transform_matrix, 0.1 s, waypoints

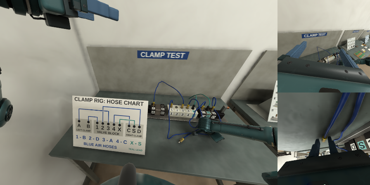R 390 -523 18, 7 -71 -70, 100 10 -1, 27. L 441 66 602, 67 -72 -18, -74 -68 -3, 110. Base. Camera 117 -8 578, 81 -7 -58, -9 -100 0
right matrix: -0.074 0.995 0.067 0.390 0.695 0.099 -0.713 -0.523 -0.716 -0.007 -0.699 0.018; gripper: 0.027
left matrix: 0.102 -0.736 0.670 0.441 -0.152 -0.677 -0.720 0.066 0.983 -0.028 -0.181 0.602; gripper: 0.110
base: 0.000 0.000 0.000

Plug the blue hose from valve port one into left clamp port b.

right matrix: -0.077 0.995 0.069 0.390 0.693 0.104 -0.714 -0.523 -0.717 -0.007 -0.697 0.015
left matrix: 0.102 -0.736 0.670 0.441 -0.152 -0.677 -0.720 0.066 0.983 -0.028 -0.181 0.601
